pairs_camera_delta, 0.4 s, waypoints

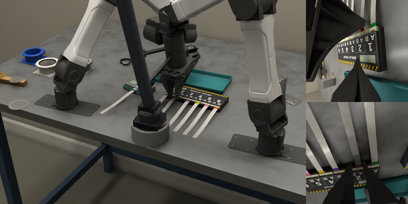R 61 -19 1257, 15 72 67, -86 -24 45, 20. L 88 -65 1309, 42 82 -40, -22 52 83, 0. Camera 647, -2 -86 -50

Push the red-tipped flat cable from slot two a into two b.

R: position x=-1 y=+0 z=+1 rotation rx=+0.2 ry=-0.1 rz=+0.2 grip=-1 | L: position x=-3 y=+11 z=+7 rotation rx=+0.3 ry=+0.1 rz=+0.4
